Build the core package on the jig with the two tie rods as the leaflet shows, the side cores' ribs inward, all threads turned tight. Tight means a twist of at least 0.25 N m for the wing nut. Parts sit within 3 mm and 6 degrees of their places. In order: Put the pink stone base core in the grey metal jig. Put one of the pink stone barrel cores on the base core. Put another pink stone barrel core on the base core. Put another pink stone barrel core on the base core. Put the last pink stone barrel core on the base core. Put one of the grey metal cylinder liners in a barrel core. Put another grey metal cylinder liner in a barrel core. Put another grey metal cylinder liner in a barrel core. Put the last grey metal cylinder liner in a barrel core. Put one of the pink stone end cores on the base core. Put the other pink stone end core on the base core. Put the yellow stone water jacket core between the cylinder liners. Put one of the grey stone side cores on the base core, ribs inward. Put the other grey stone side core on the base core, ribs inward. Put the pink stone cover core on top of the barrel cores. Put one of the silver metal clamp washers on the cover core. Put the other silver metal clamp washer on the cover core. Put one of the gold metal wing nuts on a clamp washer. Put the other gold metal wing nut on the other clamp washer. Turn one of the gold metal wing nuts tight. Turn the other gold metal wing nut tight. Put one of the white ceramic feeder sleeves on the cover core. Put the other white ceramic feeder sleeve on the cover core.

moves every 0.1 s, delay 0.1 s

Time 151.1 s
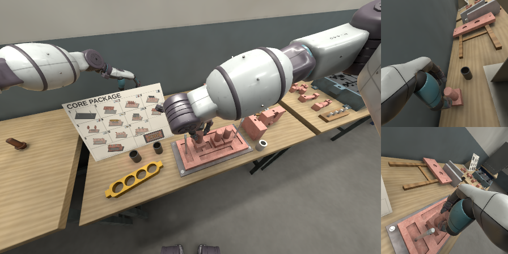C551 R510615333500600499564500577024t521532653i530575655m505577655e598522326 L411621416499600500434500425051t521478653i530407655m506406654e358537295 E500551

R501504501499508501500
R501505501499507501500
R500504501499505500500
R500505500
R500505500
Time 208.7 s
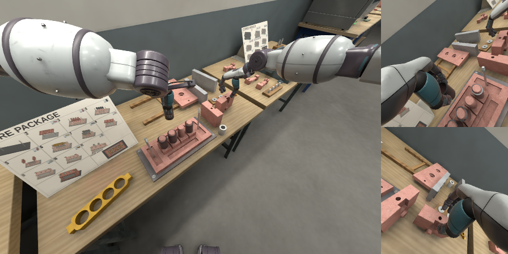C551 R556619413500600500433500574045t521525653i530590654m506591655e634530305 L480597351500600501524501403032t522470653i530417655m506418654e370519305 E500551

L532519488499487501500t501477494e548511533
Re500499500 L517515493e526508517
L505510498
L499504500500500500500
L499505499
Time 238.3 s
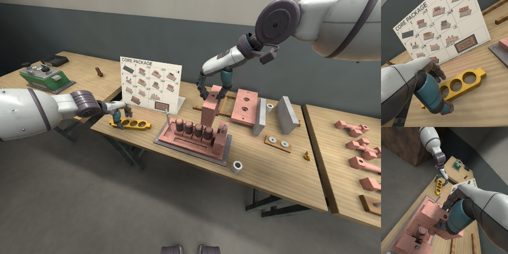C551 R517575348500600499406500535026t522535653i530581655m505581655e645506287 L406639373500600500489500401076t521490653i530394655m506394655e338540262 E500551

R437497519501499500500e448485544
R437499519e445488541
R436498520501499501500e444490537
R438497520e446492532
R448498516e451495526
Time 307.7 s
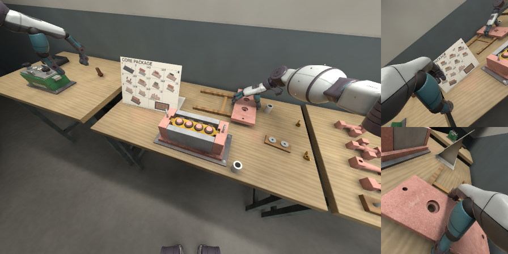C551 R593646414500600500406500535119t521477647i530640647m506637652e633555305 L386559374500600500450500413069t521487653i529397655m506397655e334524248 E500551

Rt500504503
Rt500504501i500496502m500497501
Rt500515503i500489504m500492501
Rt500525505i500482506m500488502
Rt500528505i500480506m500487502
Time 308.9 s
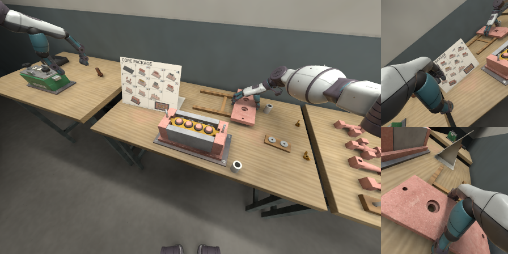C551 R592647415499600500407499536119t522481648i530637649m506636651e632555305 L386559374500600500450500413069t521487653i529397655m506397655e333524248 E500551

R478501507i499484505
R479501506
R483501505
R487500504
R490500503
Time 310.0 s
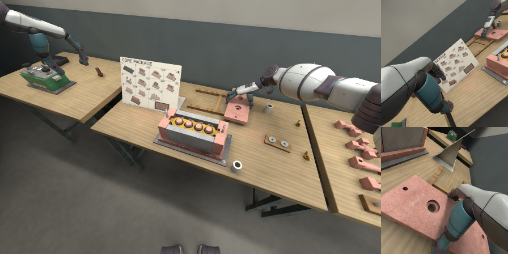C551 R582646417500600500406500535119t522482649i529638648m505637651e628555308 L386559374500600500450500413069t521487653i529397655m506397655e333524248 E500551

R483456489500509500500e520466487
R477452480501512500500e525462481
R473448476501514500500e524461480
R470451474501516500500e520458481
R470454476501516501500e514456484
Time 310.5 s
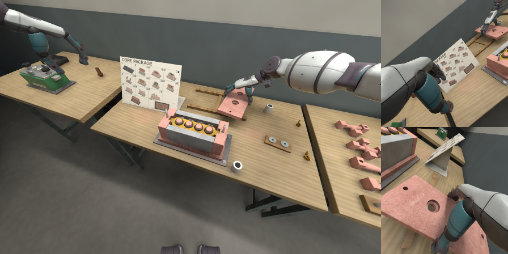C551 R573629410501600500414501551119t522482649i530639648m506637651e637539301 L386558374500600499450500413069t521487653i529397655m506397655e333524248 E500551

R470458475500516501500e508454487
R470459476500516501500e504454489
R470468475500516501500e497456493
R471478475500516501500e494465497
R471487474500516500500e497483498
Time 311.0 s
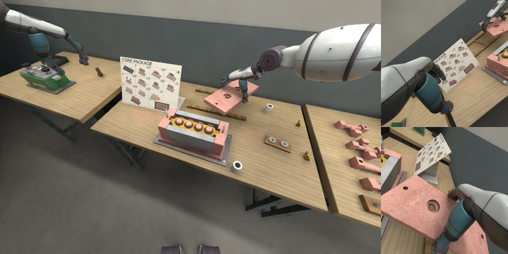C551 R557610398500600501433500574119t522482649i530639648m506637651e641516295 L386558374500600500450500413069t521487653i529397655m506397655e333524248 E500551

R469485476501516500500e502501498
R468485474500517500500e499504502
R466486471500519500500e495498505
R463482471501520500500e488491510
R462483469500520500500e483490514
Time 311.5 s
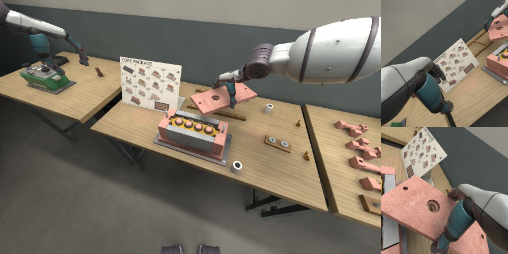C551 R541606384500600500459500591119t522482649i530639648m506637651e640513295 L386559374500600499450499413069t521487653i529397655m506397655e333524248 E500551

R462483469500520500500e478489518
R463483470500520500500e473487521
R463483471501519499500e467484524
R464487469500519499500e462486526
R462488469500520499500e456486528
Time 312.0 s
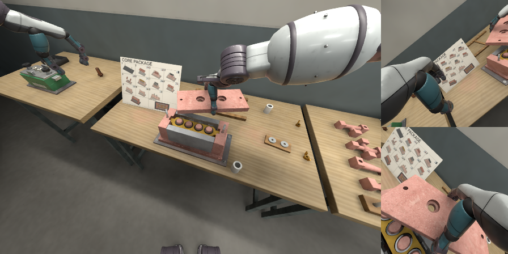C551 R522600368500600501494499600119t522482649i530639648m506637651e628508305 L386559374500600499450499413069t521487653i529397655m506397655e333524248 E500551

R462490469500520499500e450487529
R464494471499519499500e450489527
R472498476499516499500e455493522
R480502482499511499500e466498516
R491502491e481500508
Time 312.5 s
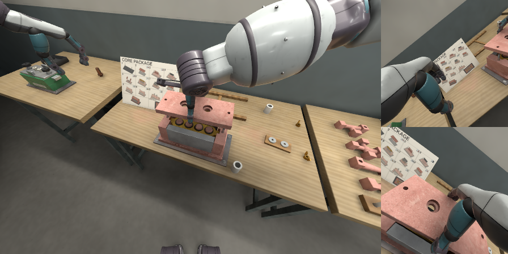C551 R504598353500600501529500596119t523482649i530639648m506637651e605504319 L386559374500600499450499413069t521487653i529397655m506397655e334524248 E500551

R498502497e493502503
R501499500500500499500e498500501
R501499499e500499500
Re501497499
hold
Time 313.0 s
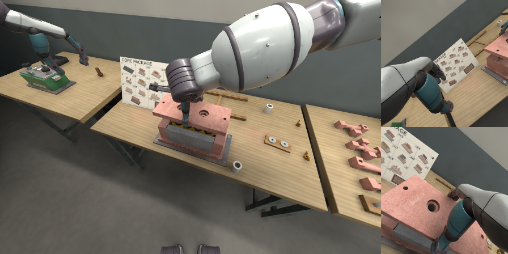C551 R501601351501600500533499594119t523482649i530639648m506637651e600505321 L386559374500600500450500413069t521487653i529397655m506397655e333524248 E500551

hold
hold
hold
hold
hold
hold
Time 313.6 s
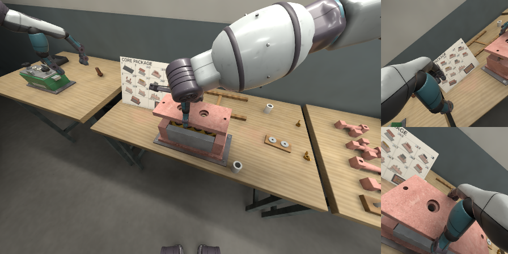C551 R502601351501600500533500594119t523482649i530639648m506637651e600505321 L386559374500600499450500413069t521487653i529397655m506397655e334524248 E500551

hold
R500494498
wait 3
R500495498
R502497497
R503498496
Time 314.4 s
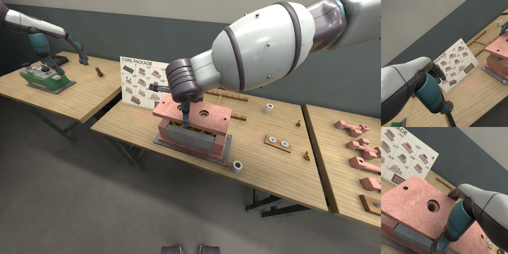C551 R502601351501600500533500594119t523482649i530639648m506637651e600505321 L386559374500600499450500413069t521487653i529397655m506397655e334524248 E500551

R504498495499500500500
R503499496
R501500497
R500501498
R500500499
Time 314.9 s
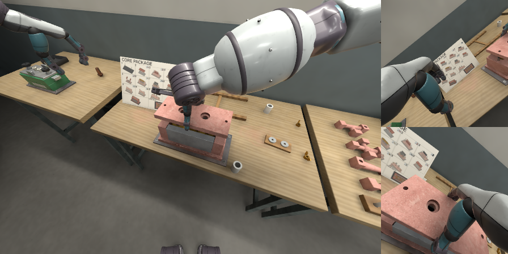C551 R503603349501600499533501594119t523482649i530639648m506637651e601506321 L386559374500600499450500413069t521487653i529397655m506397655e333524248 E500551

R500500499
R500501499500499500500e499499500
R500501499e498501501 Le501497500
R500501499e499500500
R500503499e499504501 Le500504500
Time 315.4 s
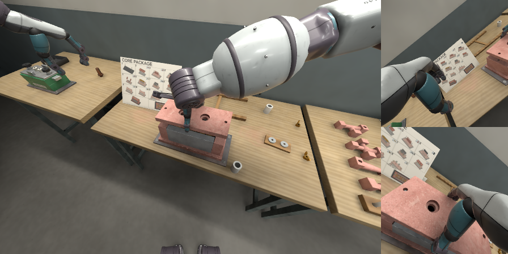C551 R503607350501600499533501595119t523482649i530639648m505637651e601508322 L386559374500600499450499413069t521487653i529397655m506397655e333524248 E500551

R500502499e500503501 Le500504499
R500503498e501502500
R500495499500500500500 L500499499
hold
hold
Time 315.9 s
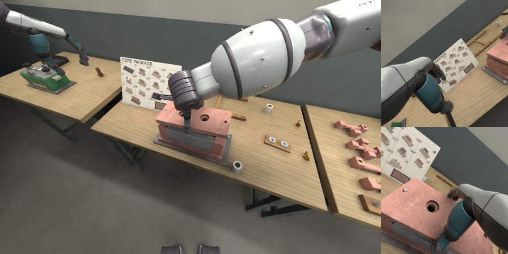C551 R503608350502600499533500594119t523483649i530639648m505637650e600509323 L386559374500600499450499413069t521487653i529397655m506397655e333524248 E500551

hold
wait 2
R501489498
R501484498
R501482498
R500483498501499501500
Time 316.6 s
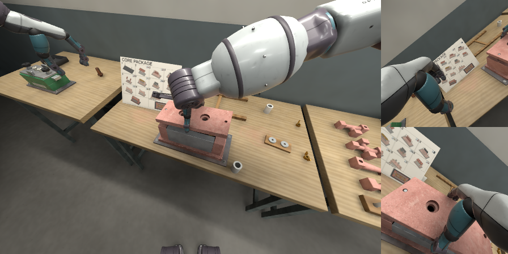C551 R503606349502600499533501594119t524483649i530639648m505637651e600508322 L386559374500600499450499413069t521487653i529397655m506397655e334524247 E500551

R500487498
R501490499
hold
R500493499
Rt499527505i500482505m500489502
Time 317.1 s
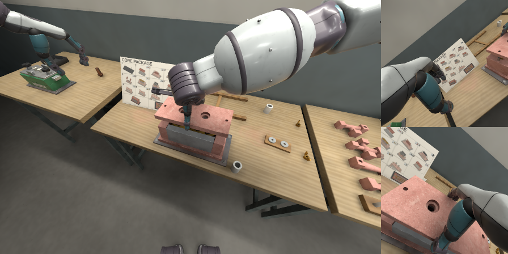C551 R503603349501600499532500595119t523483649i530639648m506637651e601507321 L386559374500600499450500413069t521487653i529397655m506397655e333524248 E500551

hold
hold
R500492500500500501500
R500490500500500502500
R500489499501500502500
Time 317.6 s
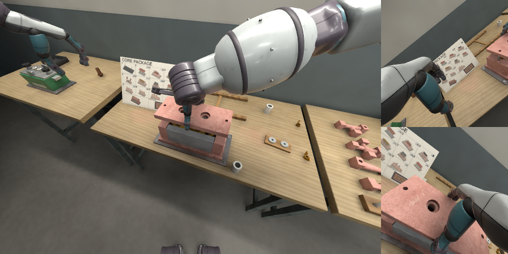C551 R503602349501600499532501595119t523482649i530638648m506637651e602507321 L386559374500600499450500413069t521487653i529397655m506397655e333524248 E500551

R500491499501499502500
R500492499
R500493499500500500500
Rt501527505
hold
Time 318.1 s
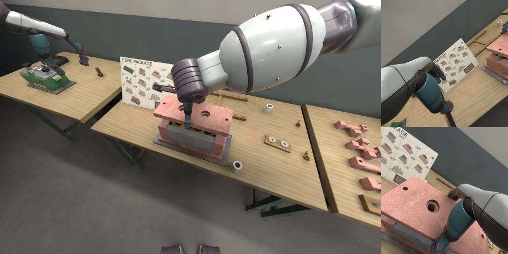C551 R503600349498600500531501595119t523482649i530638648m506637651e604506320 L386559374500600499450500413069t521487653i529397655m506397655e333524248 E500551

hold
hold
hold
R500496499
R499498500
R499500500500500499500
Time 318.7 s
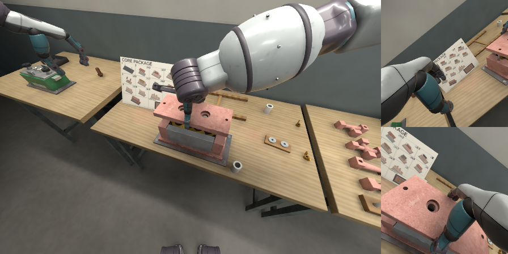C551 R503601349498600500532501595119t524482649i530638648m506637651e604506320 L386559374500600499450500413069t521487653i529397655m506397655e333524248 E500551

R500501500
R500501499
R500500499
R500500499e497497500
R500500499 L500499499
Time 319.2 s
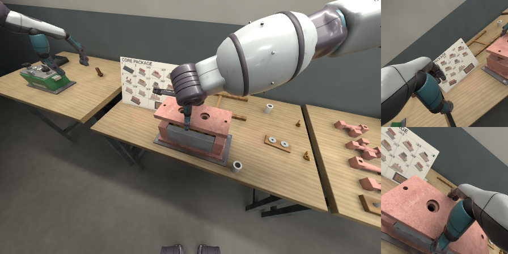C551 R503604350499600499532501595119t524482649i530638648m506637651e603508321 L386559374500600499450500413069t521487653i529397655m506397655e333524248 E500551

R500500499
R500503499
R500505499
R500495500500500500500
hold
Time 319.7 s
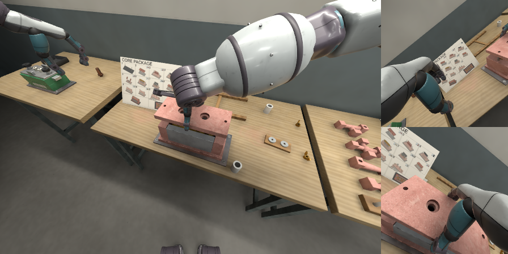C551 R503604350499600500532500595119t524483649i530638648m506637651e602508322 L386559374500600500450500413069t521487653i529397655m506397655e333524248 E500551

R500496500
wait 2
Ri500482505m499489501
R500495499
R500493499
R500492499
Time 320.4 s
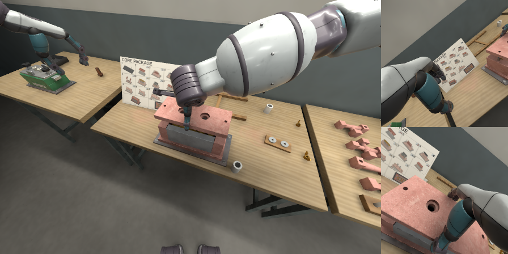C551 R503604350499600500532500595119t524482649i530638648m505637651e603508321 L386559374500600499450500413069t521487653i529397655m506397655e333524248 E500551

R500490499
R500491499
R500492499500501499500
hold
hold
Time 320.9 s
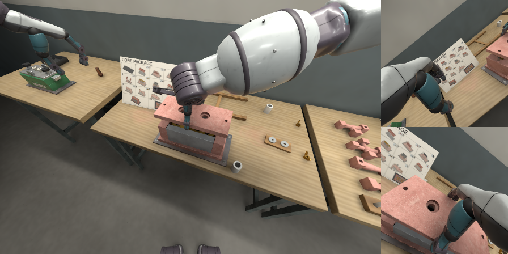C551 R503602349499600500532500595119t524482649i530638648m505637651e603507321 L386559374500600499450500413069t521487653i529397655m506397655e333524248 E500551

hold
hold
R500494499
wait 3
R500496499500499500500
R501498500
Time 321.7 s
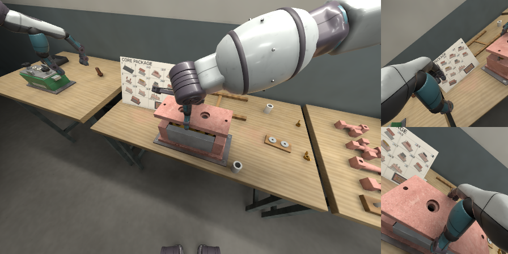C551 R503602349500600500532500595119t524482649i530638648m505637651e602507321 L386559374500600499450500413069t521487653i529397655m506397655e333524248 E500551

R501500500500499500500
R501501500
R500501499e501499500
R500500499e500499500
R500500499e500499500
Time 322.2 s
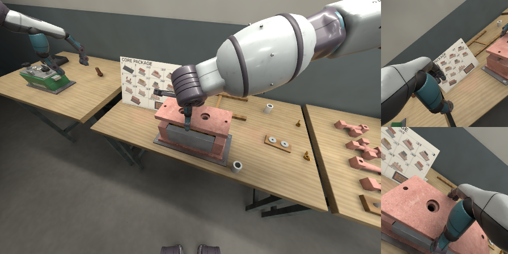C551 R503605350499600499531501595119t524482649i530638648m505637651e603509321 L386559374500600499450500413069t521487653i529397655m506397655e333524248 E500551

R500501499e499503501
R500500499e499502501 Le500496498
R500500499e500499500
R500502498e499502501 Le500503500
R499499500e501499500
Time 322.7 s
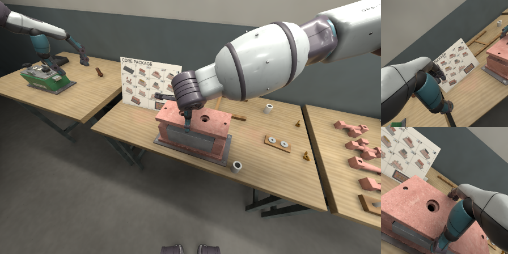C551 R503608350500600499531501595119t524482649i530638648m505637651e602511322 L386560374500600499450499413069t521487653i529397655m506397655e333524248 E500551

R500499500e499502502
R500501499e498503501
R500501499e499502501
R500501499e499500500
R500501499e499500501
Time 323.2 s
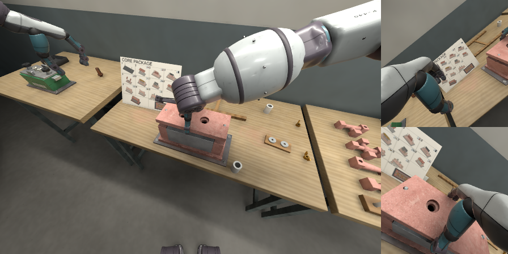C551 R503611350500600499531501595119t524482649i530638648m505637651e602513323 L386559374500600499450500413069t521487653i529397655m506397655e333524248 E500551

R500501499e499501501
R500500499e499500501
R500501498e499501500
R500499499e499501500
R500500499t499528505i501482506m499490501e499500502
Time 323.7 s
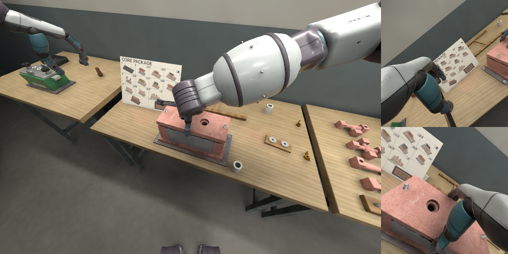C551 R503614350500600499531501595119t524482649i530638648m505637651e601515323 L386559374500600499450500413069t521487653i529397655m506397655e334524247 E500551

R500501499e499501501 Le500501501
R500501499e500499500
R500500500e499501501 Le499501499
R500499499e500499500
R500499498e500499500
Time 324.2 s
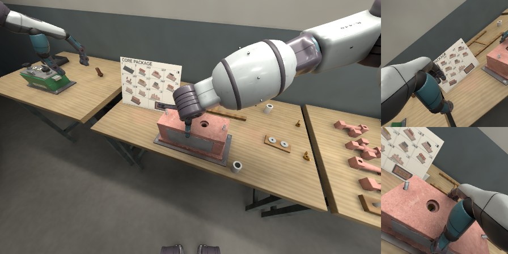C551 R503617350499600500531500595119t524482649i530638648m505637651e601517324 L386559374500600500450500413069t521487653i529397655m506397655e333524248 E500551

R500499499e500499500
Re500499500
hold
R500503499t499515504i500489504m499494501
R500502499t500501500i500499500m500499500
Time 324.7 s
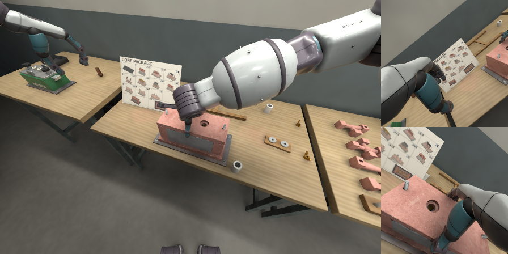C551 R503617350499600500531501595119t524483649i530639648m505637651e601516324 L386559374500600500450500413069t521487653i529397655m506397655e333524248 E500551

Rt500499500i500501500m500501500
Rm500501500
Rt500500499i500499500m500500499
Rt500500499i500499499m500501498
R500500499t500496497i500503496m500504496
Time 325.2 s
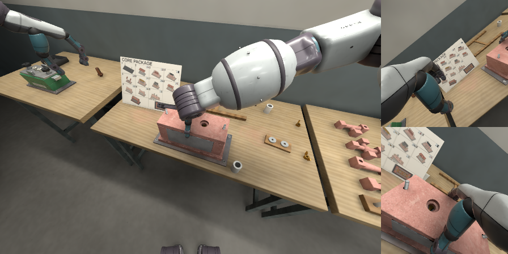C551 R503617350499600500531500595119t524480648i530642647m505639650e601516324 L386559374500600499450500413069t521487653i529397655m506397655e333524248 E500551

R500497499t500490494i500507494m500508494
R500490500t502491495i500507494m500506496
R500480500t499495497i500503498m500503498e504487496
R500474500t497499499i500499502e503481494
R500473500t497500500i500497504m501499501e504483494
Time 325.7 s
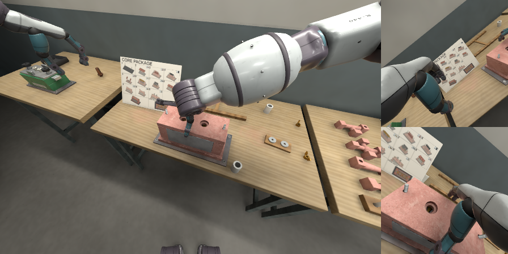C551 R503612350499600500531500595119t524471642i530648641m505646644e601514323 L386559374500600500450500413069t521487653i529397655m506397655e333524248 E500551

R500480500e505487495
R500490500i500498501
R500498500
hold
hold
